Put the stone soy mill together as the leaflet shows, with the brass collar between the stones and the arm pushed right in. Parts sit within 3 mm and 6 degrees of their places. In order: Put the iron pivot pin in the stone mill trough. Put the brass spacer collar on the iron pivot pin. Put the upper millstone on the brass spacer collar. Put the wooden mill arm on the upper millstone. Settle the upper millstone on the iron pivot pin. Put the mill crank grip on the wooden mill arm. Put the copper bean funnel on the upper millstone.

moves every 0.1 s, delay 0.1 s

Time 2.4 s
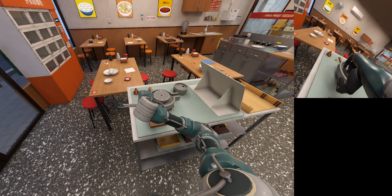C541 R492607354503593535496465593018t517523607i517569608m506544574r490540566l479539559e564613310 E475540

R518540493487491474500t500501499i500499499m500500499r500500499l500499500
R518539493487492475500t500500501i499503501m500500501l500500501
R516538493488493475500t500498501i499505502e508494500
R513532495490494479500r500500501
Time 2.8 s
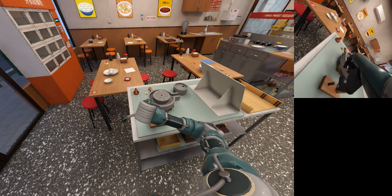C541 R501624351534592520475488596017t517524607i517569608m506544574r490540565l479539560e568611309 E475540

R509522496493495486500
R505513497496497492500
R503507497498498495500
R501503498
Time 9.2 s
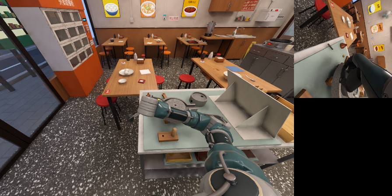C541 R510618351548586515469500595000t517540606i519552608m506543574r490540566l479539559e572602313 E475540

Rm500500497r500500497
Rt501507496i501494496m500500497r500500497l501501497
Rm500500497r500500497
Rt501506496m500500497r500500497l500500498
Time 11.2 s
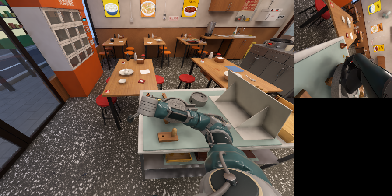C541 R510618351548586515469500595000t517540604i522550606m506544566r490542559l478541554e572602313 E475540

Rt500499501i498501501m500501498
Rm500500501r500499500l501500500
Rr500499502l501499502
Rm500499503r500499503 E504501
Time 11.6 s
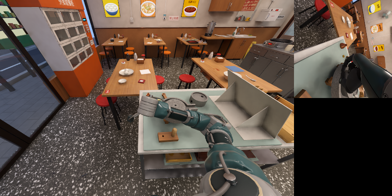C541 R510618351548586515469500595000t517539605i520552607m506544565r490542557l478541552e572602313 E475540

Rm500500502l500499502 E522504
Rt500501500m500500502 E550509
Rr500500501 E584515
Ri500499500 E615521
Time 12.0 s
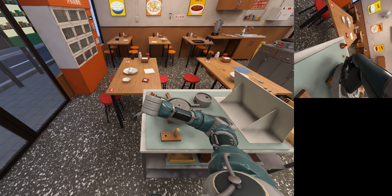C542 R524617349549586510480500598000t517539605i520552607m506544568r490541560l478540554e581601304 E481542

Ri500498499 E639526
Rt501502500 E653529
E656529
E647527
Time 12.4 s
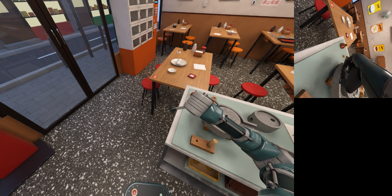C548 R583615316547586482536500593000t517539606i520551607m506544568r490541560l478540554e608599248 E514548

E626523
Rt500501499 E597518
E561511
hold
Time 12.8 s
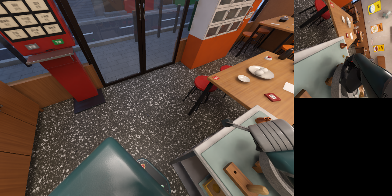C553 R614613263531586461578500563000t517540606i520551607m506544568r490541560l478540554e601597191 E544553

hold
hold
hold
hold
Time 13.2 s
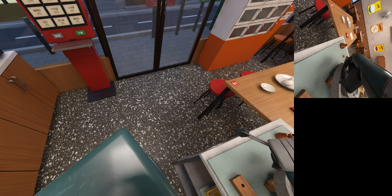C554 R616613254529586459582500557000t517539605i520551607m506544568r490541560l478540554e598597184 E548554

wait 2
B501503500
B503508501
B506515501
B509523502
B511530502
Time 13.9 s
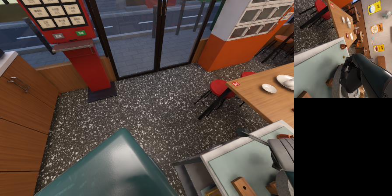C554 R616613255529587459582500557000t517539605i520551607m506544568r490541560l478540554e597597187 E548554

B514537503
B516542503
Rt501502499 B518548503
Ri500498499 B519552503
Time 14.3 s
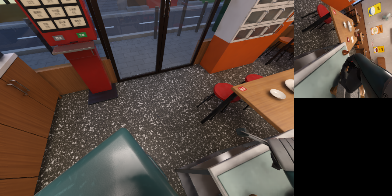C554 R616613255529586459582500557000t517539605i520551607m506544568r490541560l478540554e597597187 E548554

B521557504
Rt500502500 B523561505
B525564505
B526567505
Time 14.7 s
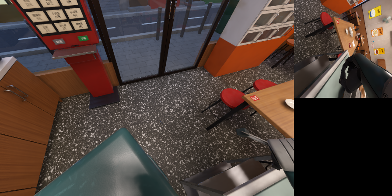C554 R616613255529586459582500557000t517540606i520551607m506544568r490541560l478540554e597597188 E548554

B526569505
B526570505
B526570505
B526570505
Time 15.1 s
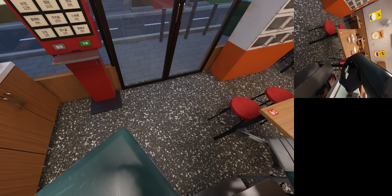C554 R616613255529586459582500557000t517540606i520551607m506544568r490541560l478540554e597597188 E548554

B526569504
B525567504
B524564504
B523561505
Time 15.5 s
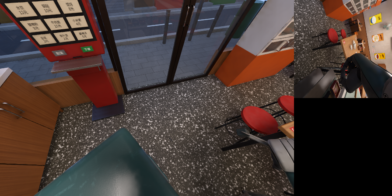C554 R616613254529586459582500557000t517540606i520551607m506544568r490541560l478540554e597597187 E548554

B522557504
B520553504
B518548503
Ri500499499 B516542503
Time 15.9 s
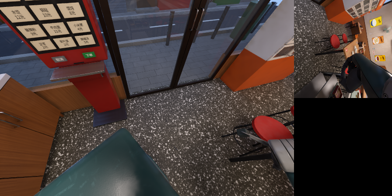C554 R616613254529586459582500557000t517540606i520551607m506544568r490541560l478540554e597597186 E548554

Rt501501499 B514536503
B511529502
B508523502
B506516501
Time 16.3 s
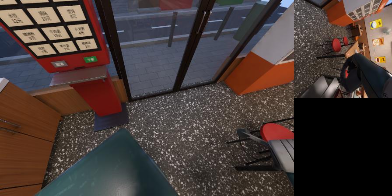C554 R616613254529586459582500557000t517540606i520551607m506544568r490541560l478540554e598597184 E548554

B504509501
hold
hold
hold
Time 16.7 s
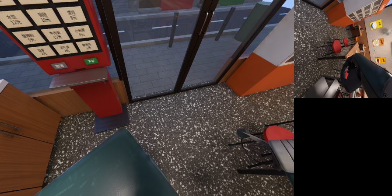C554 R616613254529586459582500557000t517540606i520551607m506544568r490541560l478540554e598597183 E548554

hold
hold
Ri500498499
R499502500
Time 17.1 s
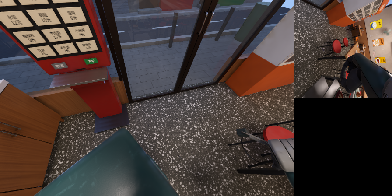C554 R616613255529586459582500557000t517540606i520551607m506544568r490541560l478540554e598597184 E548554

R499506499e500506498
R499510499e500510498
R498512500e500514499
R498514501e500515499
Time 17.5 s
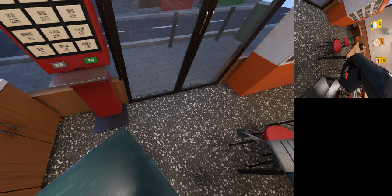C554 R616613254529586459582500557000t517540606i520551607m506544568r490541560l478540554e598598184 E548554

R498518501e500519499
R499521500e500521498
R499525500e499523497
R499526500e498523497
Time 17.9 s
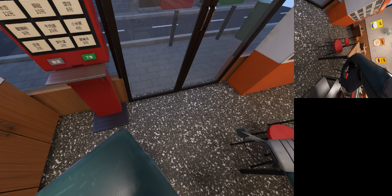C554 R616614254529586459582500557000t517540606i520551607m506544568r490541560l478540554e598599183 E548554

R499524500e499522497
R498522500e499522498
R498520500e500521499
R498521500e500521499
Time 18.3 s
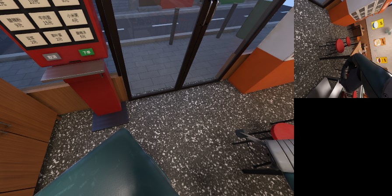C554 R616615254529586459582500557000t517540606i520551607m506544568r490541560l478540554e598599183 E548554

R499521500e500521498
R499520500e500521499
R499520500e500521499
R499522500e500522499
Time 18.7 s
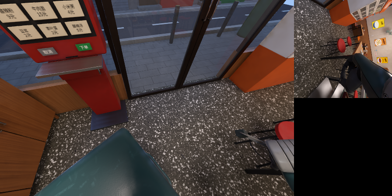C554 R616615254529586459582500557000t517540606i520551607m506544568r490541560l478540554e598599183 E548554

R499523500e500523498
R499523500e500523499
R499523500e499523499
R498520500e500521499
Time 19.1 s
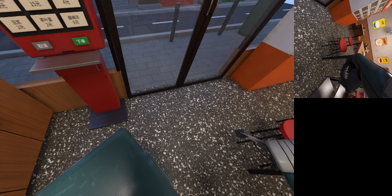C554 R616615254529586459582500557000t517540606i520551607m506544568r490541560l478540554e598599183 E548554

R498521500e500521499
R499521500e500522499
R499522500e499523499
R499521500e500521499
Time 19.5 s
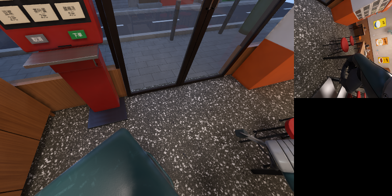C554 R616615254529586459582500557000t517540606i520551607m506544568r490541560l478540554e598599183 E548554

R499521501e500521499
R499520500e500521499
R499521500e500522499
R499522500e500523499
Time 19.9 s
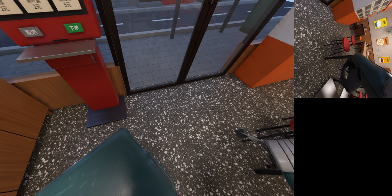C554 R616615254529586459582500557000t517539606i520551607m506544568r490541560l478540554e598599183 E548554

R499523500e500523499
R499523500e500523499
R499523500e500523499
R499523500e499524499
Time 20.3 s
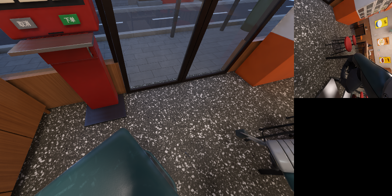C554 R616615254529586459582500557000t517540606i520551607m506544568r490541560l478540554e598599183 E548554

R499522500e499523499
R499521500e500521499
R499520501e500521500
R499520500e500521500
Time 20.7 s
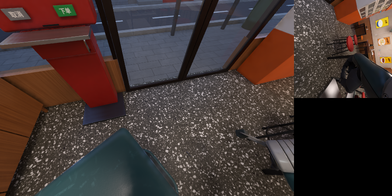C554 R616615254529586459582500557000t517540606i520551607m506544568r490541560l478540554e598599183 E548554

R499521500e500522499
R499522500e500522499
R499522500e500522499
R499522500e500523499
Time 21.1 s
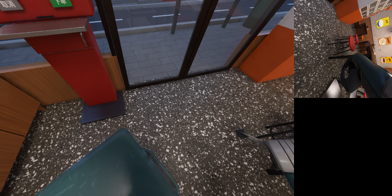C554 R616615254529586459582500557000t517539606i520551607m506544568r490541560l478540554e598599183 E548554

R499522500e500523499
R499520500e500522500
R499516500e501520501
R499512501e501516501
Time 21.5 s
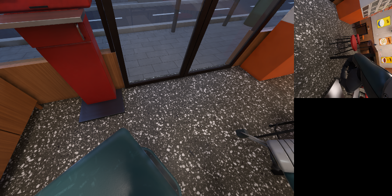C554 R616614254529586459582500557000t517540606i520551607m506544568r490541560l478540554e598598183 E548554

R499509501e500511500
R499506500e499507500
R499504500e500503498
Re500501498
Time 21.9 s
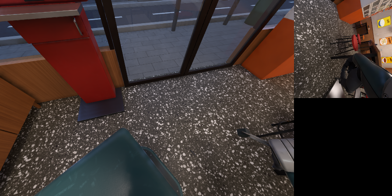C554 R616613254529586459582500557000t517540606i520551607m506544568r490541560l478540554e598597184 E548554

hold
hold
hold
R499502500
R499507500e500508499
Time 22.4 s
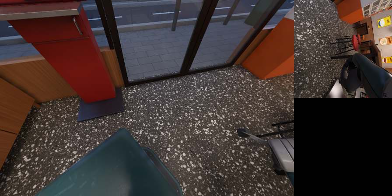C554 R616613254529586459582500557000t517540606i520551607m506544568r490541560l478540554e598597184 E548554

R499514500e500515499
R500520500e500521499
R499524500e499523498
R499528500e498524497
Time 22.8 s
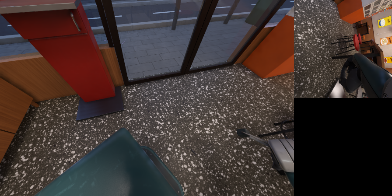C554 R616614254529586459582500557000t517540606i520551607m506544568r490541560l478540554e598597183 E548554

R499524500e499522498
R500522500e499522498
R499520500e500521499
R499521500e500521499
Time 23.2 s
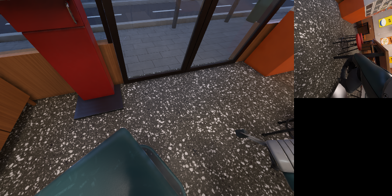C554 R616615254529586459582500557000t517539606i520551607m506544568r490541560l478540554e598598183 E548554

R499520500e500521499
R499521500e500521499
R499520500e500521499
R499521500e500522499
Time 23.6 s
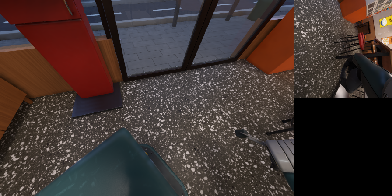C554 R616615254529586459582500557000t517539606i520551607m506544568r490541560l478540554e598598183 E548554

R500521500e500522499
R500522500e500523499
R500521500e500523500
R499518500e501522501
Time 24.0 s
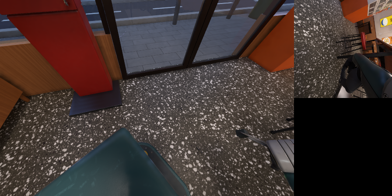C554 R616615254529586459582500557000t517539606i520551607m506544568r490541560l478540554e598598183 E548554

R499512500e501517501
R499505500
hold
hold
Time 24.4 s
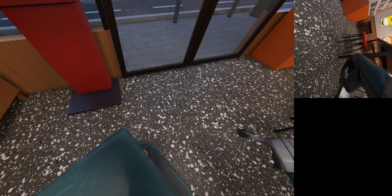C554 R616613254529586459582500557000t517539606i520551607m506544568r490541560l478540554e599597183 E548554

hold
hold
R498509502502500502500i500499499
R496519505505499504500t500498500i500502500m500500501r500500501l501500501
R493532507509499507500t500492501i499510501m500500502r500500502l500500502
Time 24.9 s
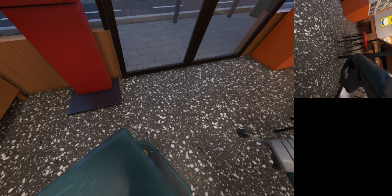C554 R616616255527588460582501557000t517539606i520551607m506544568r490541560l478540555e597599182 E548554

R491541510512498509500t500490499i498516501m500501504r499501503l500500503
R489548511514498510500t500489501i498514500m500500505r499500503l500500503
R489550511515498511500r500500502
R489551511515498511500
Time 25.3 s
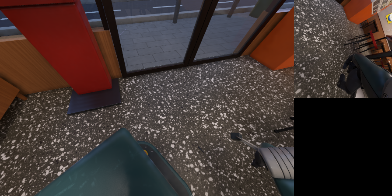C554 R612634260515596477580501559013t517528606i518567608m506544573r490542564l478540558e590605174 E548554

R490552512515498511500r500499501l500499501e483509479
R489552512516498511500i500499500
R489552511516498511500r500499501
R489552511515498511500r500499501
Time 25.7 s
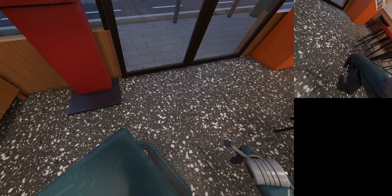C554 R607655266500600498579501562015t517526607i517568607m506544574r490541565l478539559e583609167 E548554

R489552512515498512500l501500500
R489553512515498512500
R490553511515498510500
R492551509512499508500
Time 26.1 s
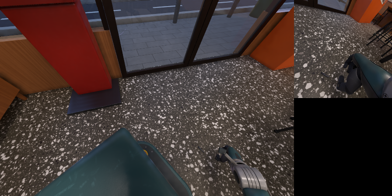C554 R602677271482597518576502565015t517526607i517568607m506544574r490540566l479539559e576616166 E548554

R494547506509499506500
R497536503
R499524501502500501500
R500513501
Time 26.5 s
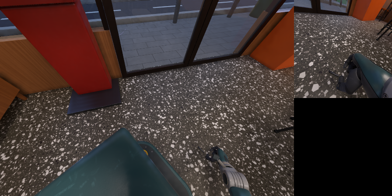C554 R599694274475593528575500566015t517526607i517568607m506544574r490540566l479539559e572621169 E548554

R500507500
R500502500
hold
hold
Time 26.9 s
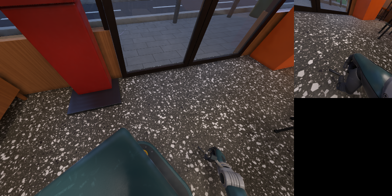C554 R599697274475593528576500565015t517526607i517568607m506544574r490540566l479539559e572621170 E548554

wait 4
R501500500
hold
hold
R500499500
hold
R500500500t500502499i500498500
R499506502500501499500t500503499
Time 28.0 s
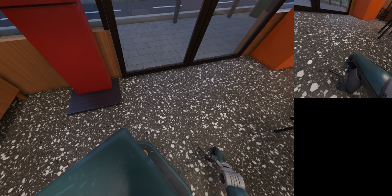C554 R600697274475593528576500565015t517526607i517568607m506544574r490540566l479539559e572621170 E548554

R498513505500502499500t500502500
R497518507500502499500t500501500i500499500
R498518507500502499500
R497516506i500498500
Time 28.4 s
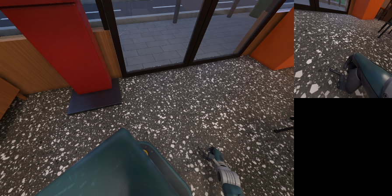C554 R599703276477593529577500564011t517528606i518566607m506544574r490540566l479539559e568626174 E548554

R497514504i500500501
R497512504
R497510503i500501500
R498506502
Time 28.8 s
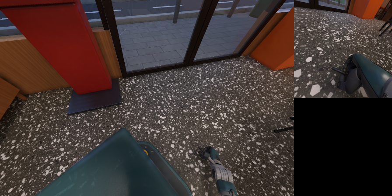C554 R598709278477593529577499563011t517528606i518565608m506544574r490540566l479539559e566629178 E548554

hold
hold
Rt500503500i500497500
Rt500505500i500495500
hold
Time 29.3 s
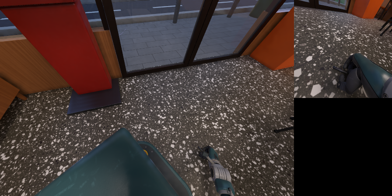C554 R598710278477593529578499563008t518530606i518563608m506544574r490540566l479539559e566629178 E548554

Ri501495500
Ri501495500
Rt500502500i501495500
Rt500502500i500495500
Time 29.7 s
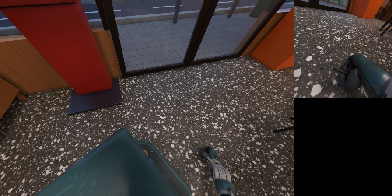C554 R598710278477593529578499563002t518534606i519557608m506544574r490540566l479539559e566629178 E548554

Rt500503500i500495500
R500500500t500499500i500499499
Rt500501499i500497498m500500499r500500499l500500499e503499500
Rt501504497i501496496m500500497r500500497l500500497
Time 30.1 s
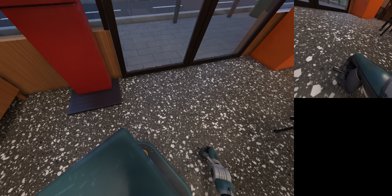C554 R598710278477593529578499563000t518534606i519555608m506544574r490540566l479539559e566629178 E548554

Rl501500497
Rt500506498i501495498m500500497r500500497
Rt500504499i501496499m500500497r500500497l501501498
Rt500502500i500498500m500500497l500500498
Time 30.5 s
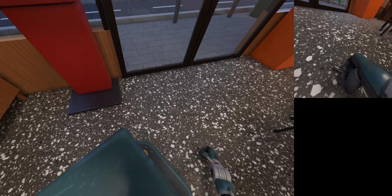C554 R598710278477593529578499563000t518535606i519554607m507544569r490540562l479539556e566628178 E548554

Rm500500497r500501498l500501498
hold
R500499500r500502499
R500496500r500501500
R500493500
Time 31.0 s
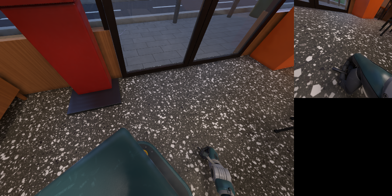C554 R598709278477593529578499563000t518535606i519555608m507544567r490541560l479540554e566628178 E548554

R500490500
R500489500
R500488500
R500486501
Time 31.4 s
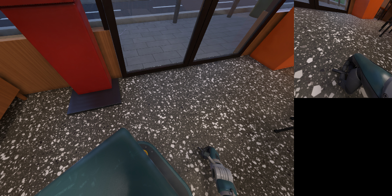C554 R598706278477593529578499563000t518535606i519555608m507544567r490541560l479540554e567627176 E548554

R500479500
R500473500
R499475500t500503499i500497499m500500501l500500501
R500481501
